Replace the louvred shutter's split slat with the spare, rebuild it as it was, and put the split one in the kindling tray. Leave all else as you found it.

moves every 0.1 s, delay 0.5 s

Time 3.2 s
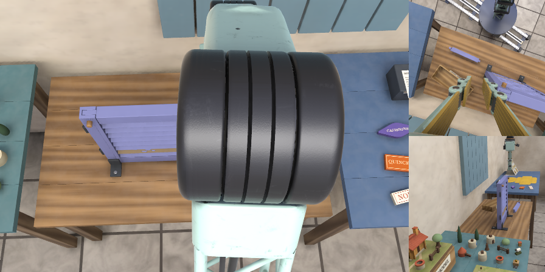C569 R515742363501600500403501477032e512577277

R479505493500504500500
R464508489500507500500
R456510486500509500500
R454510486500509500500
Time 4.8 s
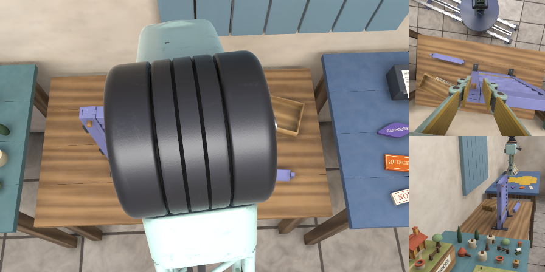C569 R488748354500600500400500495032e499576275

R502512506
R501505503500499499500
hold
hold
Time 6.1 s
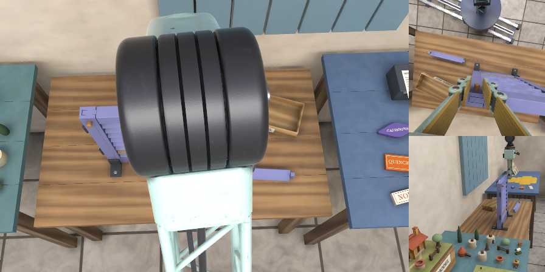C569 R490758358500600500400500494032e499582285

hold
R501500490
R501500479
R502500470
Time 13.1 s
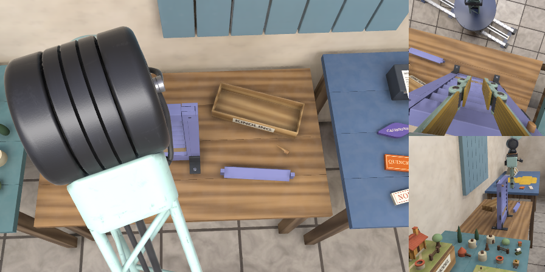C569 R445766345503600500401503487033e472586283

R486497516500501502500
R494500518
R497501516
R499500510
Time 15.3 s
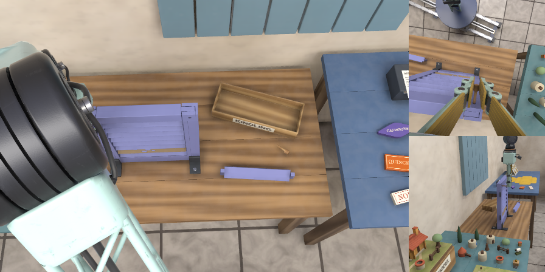C569 R420759340500600501400500494014e461585276

R461552516496480500500
R462553520497481501500
R465553524498485501500
R469556526500489502500
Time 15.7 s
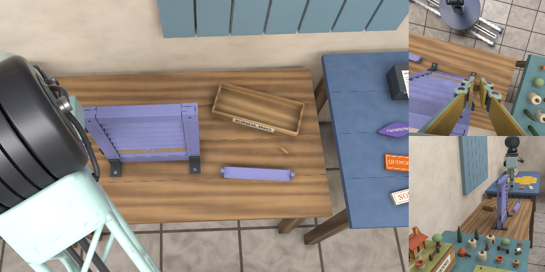C569 R410772339503600495403502476014e452592282

R473557528501493502500
R475557529
R476557529502498502500
R477558529502498502500
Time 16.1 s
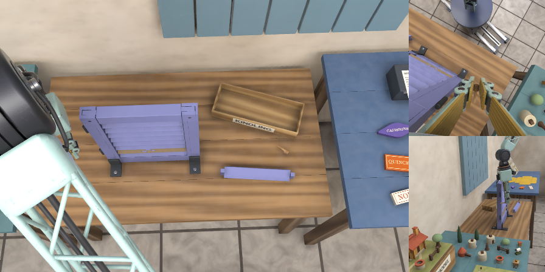C569 R395794347507599489412501453014e435614297

R477558530503498502500
R478556528503498502500
R481551523503498502500
R486546518
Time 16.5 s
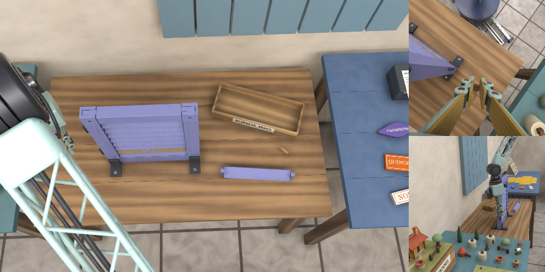C569 R384817358508599488414500448014e424637310

R493538510
R497532505
R499522502
R500513501
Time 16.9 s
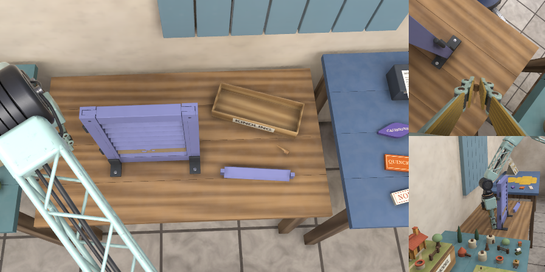C569 R377837368509599487416500446014e416662319

R501506500501500501500
hold
hold
hold
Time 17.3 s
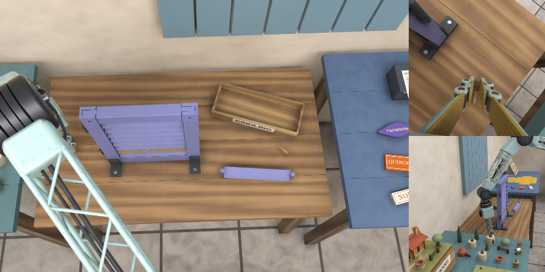C569 R374851370507599490416500446014e413674322

R500500500500500500518
R500500500500500500500
hold
hold
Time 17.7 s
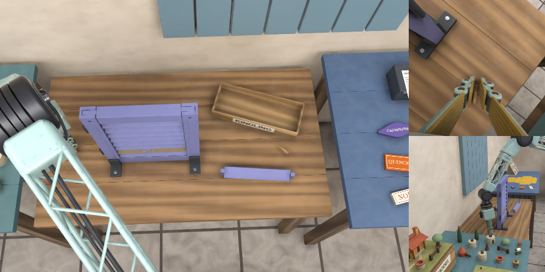C569 R375852370506599490416500446014e414674322

hold
hold
hold
hold
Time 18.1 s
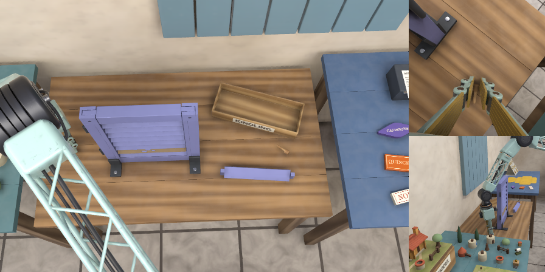C569 R375852370506599490416500446030e414674322

R500489500
R500476500500501500500
R502459499500506500500
R506450497500513500500
R511440494499522500500
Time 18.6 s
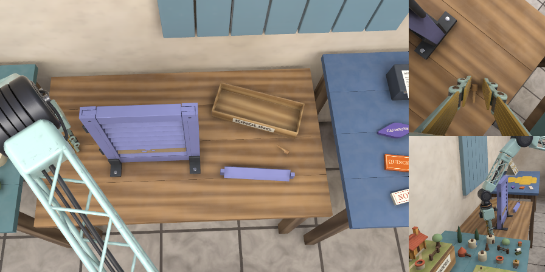C569 R375852370506599490416500446032e414674322

R514435491499530500522
R516433490498534499500
R516433490498535499500
R516434491497534499500
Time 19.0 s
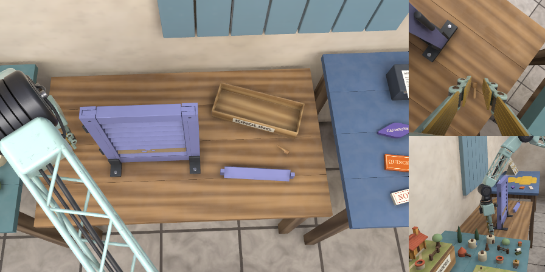C569 R376835369504599491410500456033e417662319

R516434490497534499500
R516433491497534499500
R516433491498535499500
R516433490498535499500
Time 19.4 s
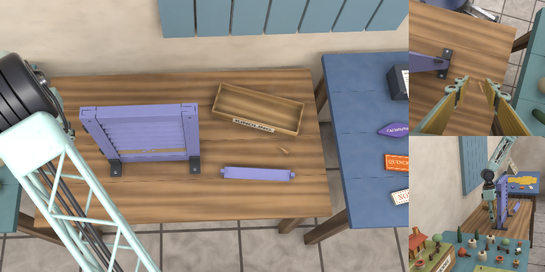C569 R382808366499600490400499503054e427637312

R516434490497534500500
R521436492497533500500
R528439493497531499500
R540447495498527499500
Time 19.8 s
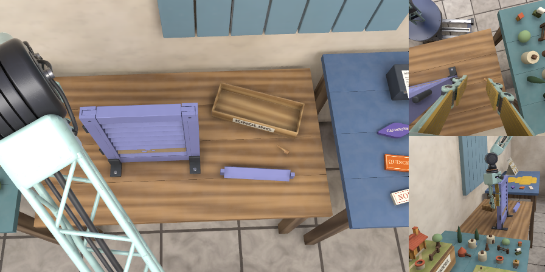C569 R388784362494599491410498544055e440615302

R551458498498522499500
R561471502498519499500
R565480505498517499500
R568491508498516499500
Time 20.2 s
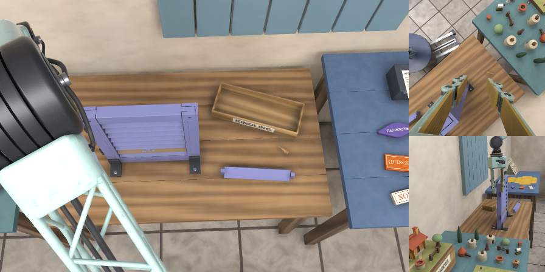C569 R399754358489599495444498583055e454596289

R568499511498516498500
R564505511499515498500
R557507510499514498500
R546512508499511498500
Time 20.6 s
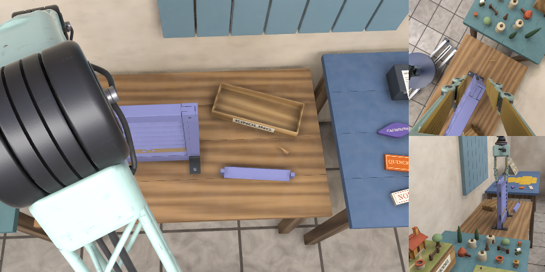C569 R423743360487599497469498595055e471584280

R534517507499508497500
R518525504500505497500
R508530502
R502529501
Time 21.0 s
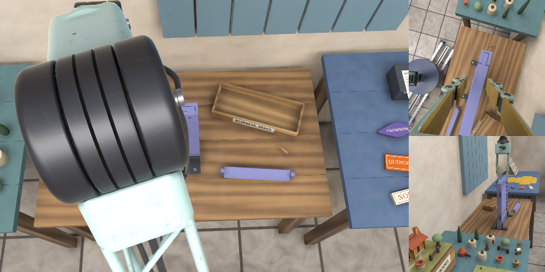C569 R448745364486599499489500599055e484582281

R500522500
R500511499
R500503500501500500460
R500500500500500500460
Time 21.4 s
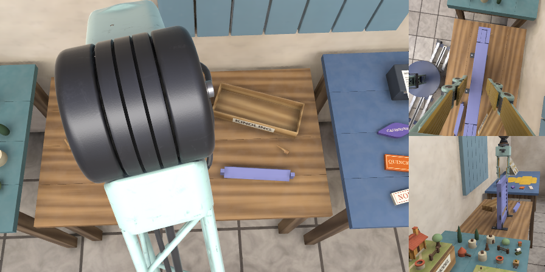C569 R455755365487599499495500600055e487585287

R500500500500500500460
hold
R500500500500500500460
R500500500500500500490
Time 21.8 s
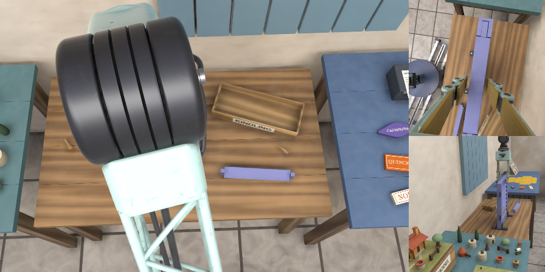C569 R455759365488599499495500600055e485587290

R500500500500500500490
R500500500500500500490
hold
hold
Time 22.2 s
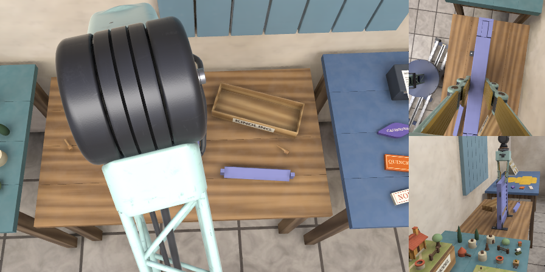C569 R455759365488599499495500600035e485587290

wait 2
R500488500
R500475500
R501460499
R499454500500499500500
R492459500500496500500
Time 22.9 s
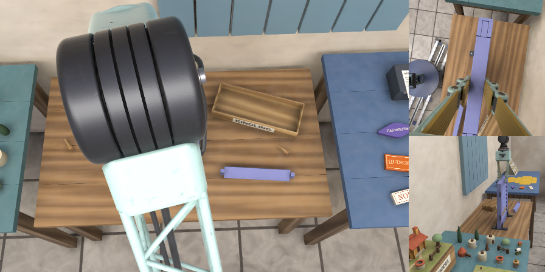C569 R455759365488599499495500600035e485587290

R481470499500491499500
R466486498500483499500
R453496498499476499500
R440503499499470500500
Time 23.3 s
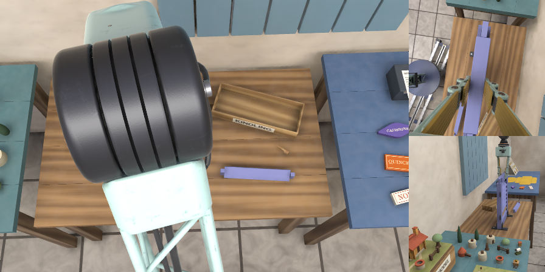C569 R454743365488599500494499600035e488581282

R433504501499467501500
R430505501500466502500
R430508501500467503500
R433518499500469503500
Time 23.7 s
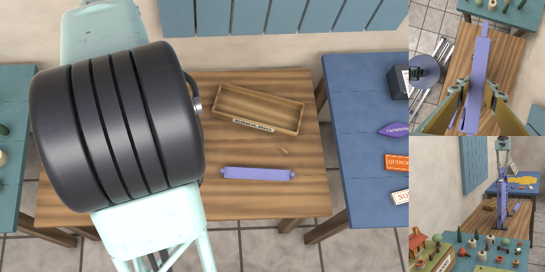C569 R442738364490599497472500596035e482581279

R439530496500473503500
R451546493500480503500
R464556490500487503500
R477564489501493503500
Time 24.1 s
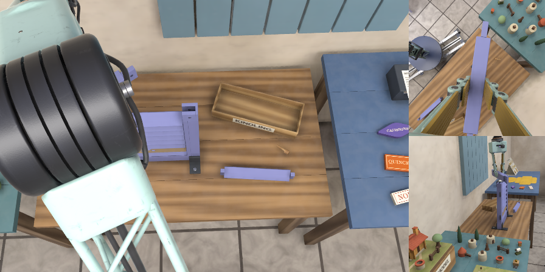C569 R414740364494599491431502572035e465589285

R486567487
R491568487
R492569487
R492568486
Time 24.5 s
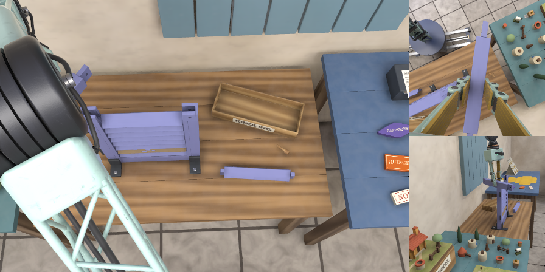C569 R393757362496599488412502547035e448602293

R491568487
R492568487
R492568487
R492568486
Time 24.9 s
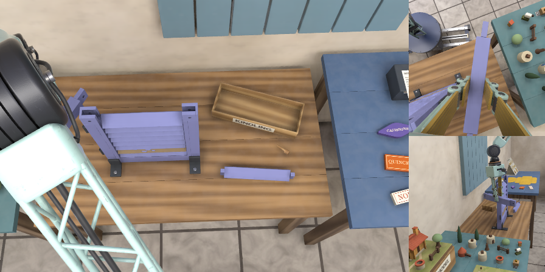C569 R387788356495599488411501545035e438614301

R492567487
R494561490
R495553493
R498543496
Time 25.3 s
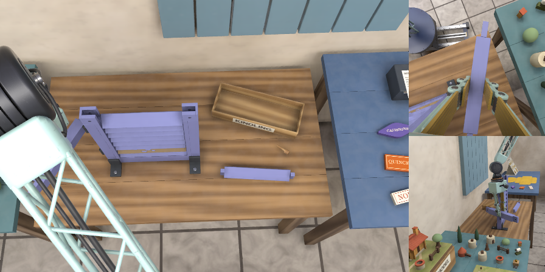C569 R384813351495599488411501545035e428631308

R500534498
R501523500
R501514500
R501506500
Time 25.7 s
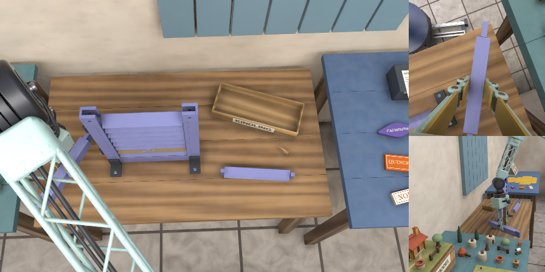C569 R381838346495599488411501545035e418649314

hold
hold
hold
R500500500500500500518
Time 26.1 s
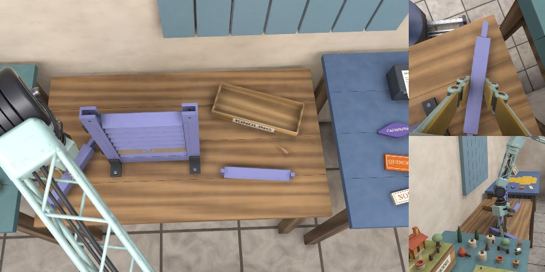C569 R381849346495599489411500545035e416658317

hold
hold
hold
hold
hold
